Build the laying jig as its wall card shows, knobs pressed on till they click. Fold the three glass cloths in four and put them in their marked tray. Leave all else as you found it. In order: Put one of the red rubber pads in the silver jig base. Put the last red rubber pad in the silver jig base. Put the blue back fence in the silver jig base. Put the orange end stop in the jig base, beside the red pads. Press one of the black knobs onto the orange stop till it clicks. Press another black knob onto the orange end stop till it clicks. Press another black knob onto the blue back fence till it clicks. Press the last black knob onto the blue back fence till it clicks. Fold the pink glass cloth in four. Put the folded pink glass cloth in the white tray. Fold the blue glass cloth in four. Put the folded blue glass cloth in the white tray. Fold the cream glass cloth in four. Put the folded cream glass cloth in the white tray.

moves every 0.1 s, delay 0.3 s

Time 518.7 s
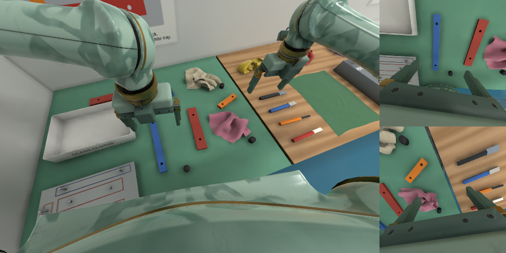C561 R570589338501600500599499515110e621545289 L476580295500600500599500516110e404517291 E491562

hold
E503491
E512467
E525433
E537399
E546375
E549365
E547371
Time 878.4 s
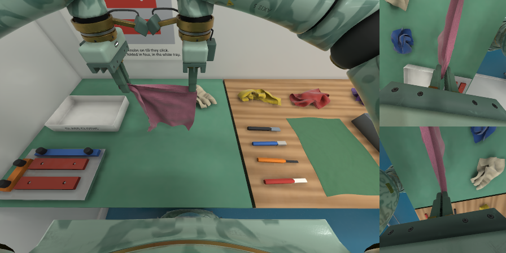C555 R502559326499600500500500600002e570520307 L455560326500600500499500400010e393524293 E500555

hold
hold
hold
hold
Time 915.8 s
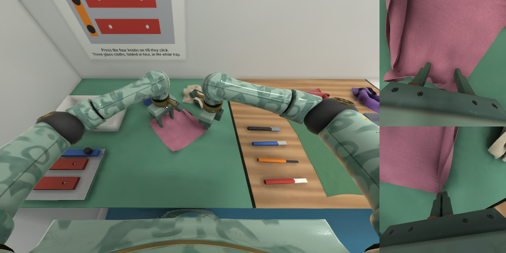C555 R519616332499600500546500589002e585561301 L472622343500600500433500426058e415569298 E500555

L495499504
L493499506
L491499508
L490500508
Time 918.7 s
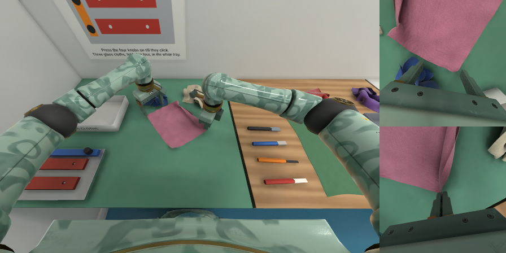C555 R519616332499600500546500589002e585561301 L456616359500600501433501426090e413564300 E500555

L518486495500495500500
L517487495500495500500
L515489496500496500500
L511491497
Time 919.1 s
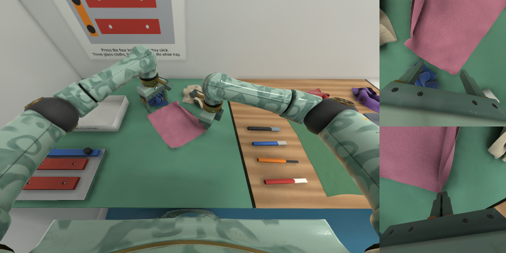C555 R519616332499600500546500589002e585561301 L462609357500600501438500421090e415561302 E500555

L506495498
hold
L500499500500499500500
hold
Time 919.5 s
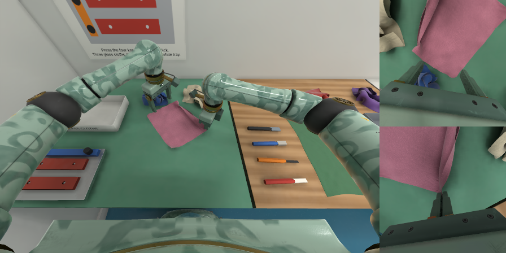C555 R519616332499600500546500589002e585561301 L468605356500600501442500419090e418558303 E500555

hold
hold
L504501502500502500500
L508502505500504500500
L514504508500506500500
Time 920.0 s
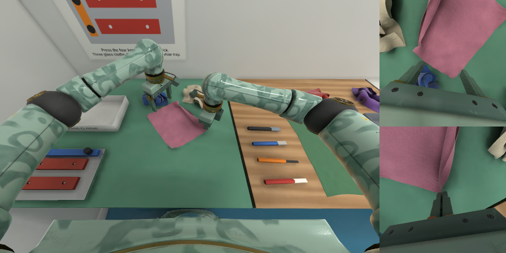C555 R519616332499600500546500589002e585561301 L468605356500600501443500418090e418557304 E500555

L517505510500508500500
L519505512500509500500
L518505512501509500500
L515504510501507500500
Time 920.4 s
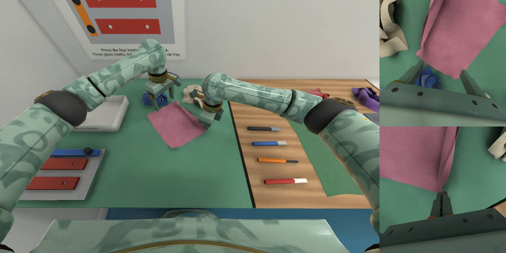C555 R519616332499600500546500589002e585561301 L471606358500600500438500421090e423558305 E500555

L511502507501505500500
L506500504
L502500501
hold
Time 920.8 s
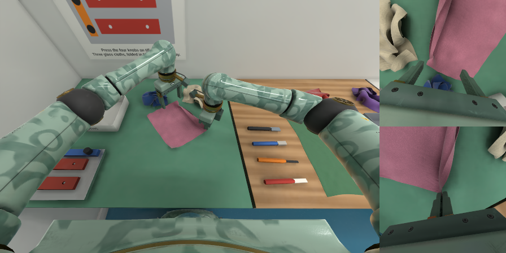C555 R519616332499600500546500589002e585561301 L478609363499600500429500429090e434558306 E500555

hold
hold
R500499500500501500540
R500499500500501500540
R500500499500500500540
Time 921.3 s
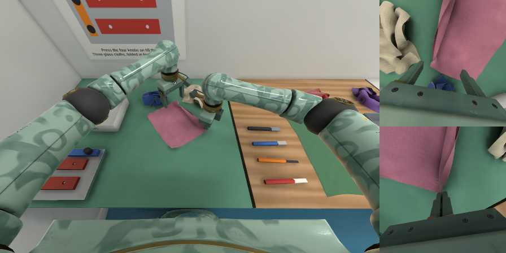C555 R519616332499600500546500589002e585561301 L480609364499600501428500431090e436557306 E500555

R500500499500500500534
hold
hold
hold
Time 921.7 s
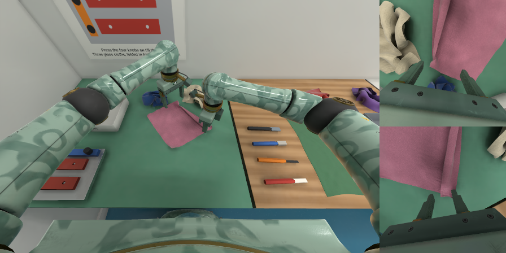C555 R519616332499600500546500589048e585561301 L480609364500600501428500431090e436557306 E500555

hold
R500497499
R501494498500502499500
R502490497500505499500
R502487497499507500500
R502484495499510500500
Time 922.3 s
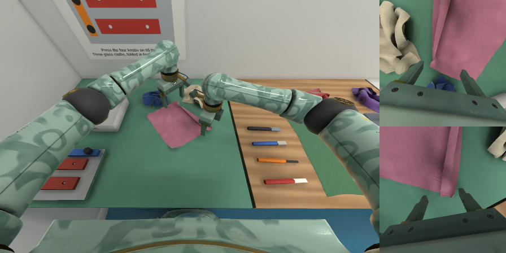C555 R519616332499600500546500589075e585561301 L480609364500600501428500431090e436557306 E500555

R502484493500513499500
R502485493500513499500
R501489494500510500500
R501493496499507500500
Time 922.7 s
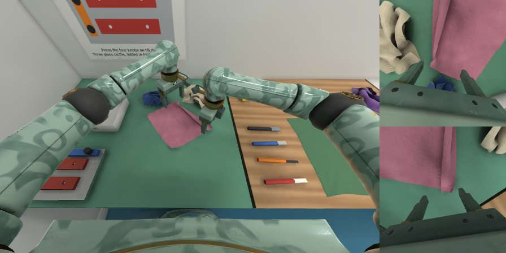C555 R520611331500600500555500583075e586556302 L480609364500600501428500431090e436557306 E500555

hold
hold
hold
hold
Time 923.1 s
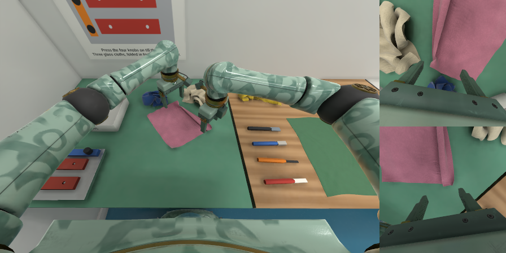C555 R521607328500600500567500575075e588552302 L480609364500600501428500431090e436557306 E500555

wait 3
R499499499
hold
R500499499
hold
hold
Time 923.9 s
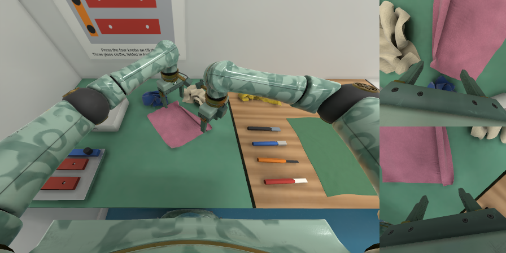C555 R521606328500600499568500574075e588552302 L480609364500600501428500431090e436557306 E500555

R496501502501500500460 L497501497500500500490
R491503504501501500460 L494502494
R484505507500501500460 L491505492500499499500
R480506510500502500471 L488506490
R479507511 L487507489499499500500
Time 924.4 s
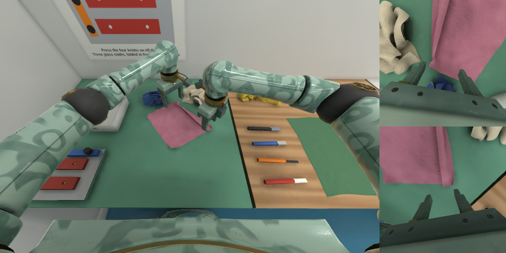C555 R520607329500600500568500573039e587552302 L479609363499600501428500431080e435558306 E500555

R479507510501502501500 L487506488499499500500
R479507510501502501500 L488506488499499500500
R479507511500502500500 L488507488
R480509511500502500500 L489509489500499500500
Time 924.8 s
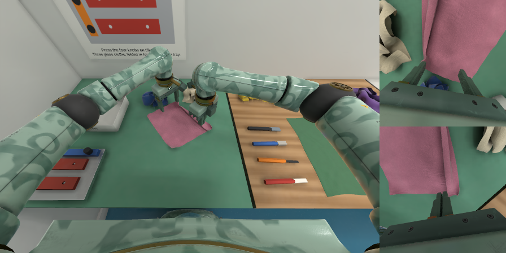C555 R513609333501600500569500572002e579553305 L475612360500600501429501430080e428561305 E500555

R482511509 L491511490500499500500
R485515507501501501500 L493513491
R489518506 L495513493
R493517504 L497512494
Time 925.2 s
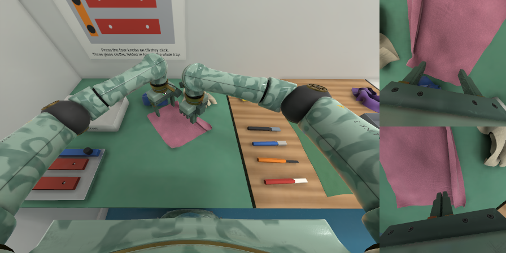C555 R503613338500600499572500570002e569555306 L470616355500600500430501429080e421564302 E500555

R496512502 L498509495
R498506500
hold
hold
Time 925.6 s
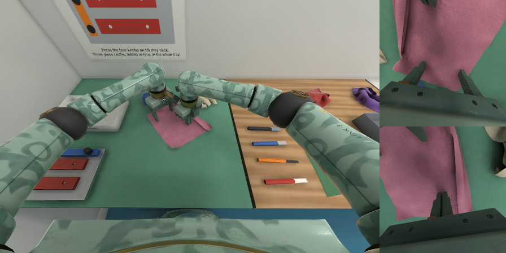C555 R499620340500600500572500569002e562560305 L468621352500600500430500429080e418567300 E500555

L500500499
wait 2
L500501500
L500502500
L500502499
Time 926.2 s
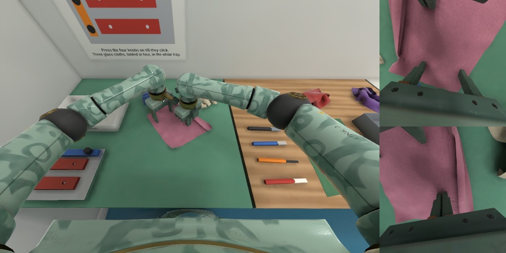C555 R499621340500600500572500569002e562561305 L468622352500600500430500429080e417568299 E500555

L500501499
L500501500
L500501500
hold
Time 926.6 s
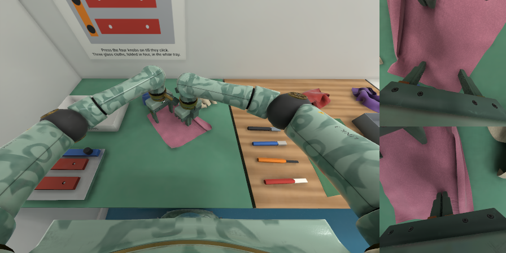C555 R499621340500600500572500569002e562561305 L468623352500600500430500429080e417568299 E500555

R500500500
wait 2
R502499501
R504499504 L500502500
R507500506
R508500508
